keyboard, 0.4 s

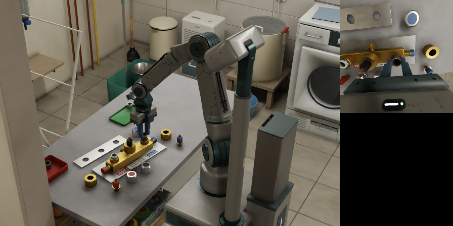R -105 1298 1815, 0 100 0, 69 0 72, 26. Base. Camera 1387, 0 55 84, 100 0 0

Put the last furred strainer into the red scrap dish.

> a46 r42 s19 x4
